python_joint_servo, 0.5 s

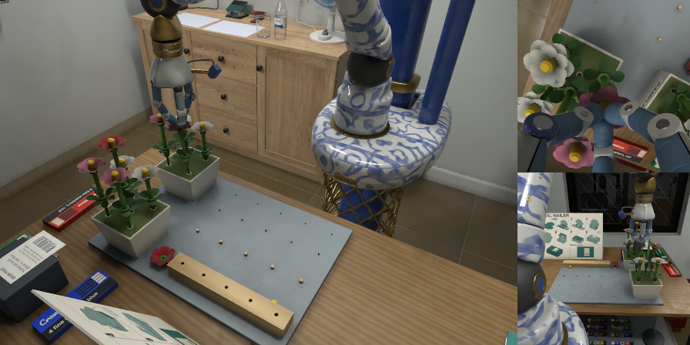R joints 3 32 -49 90 25 69 -54, 443 -291 1021, 0 -1 -100, 100 -4 0, 3, tips 0 -9 146, 8 5 146, -8 5 147. Torso joints 523. Base. Camera 968 263 1426, -67 -44 -60, -54 84 -1
arm.servo_j([0.046, 0.561, -0.855, 1.578, 0.435, 1.202, -0.940])
arm.gripper.move(0.003)
arm.move_thumb(0.000, -0.009, 0.146)
arm.move_index(0.008, 0.005, 0.146)
arm.move_middle(-0.008, 0.005, 0.147)
torso.move(0.523)
base.move(0.000, 0.000, 0.000)

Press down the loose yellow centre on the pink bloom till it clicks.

arm.servo_j([0.032, 0.567, -0.880, 1.576, 0.447, 1.213, -0.950])
arm.move_thumb(0.000, -0.009, 0.147)
arm.move_index(0.008, 0.005, 0.147)
arm.move_middle(-0.008, 0.004, 0.147)
torso.move(0.522)
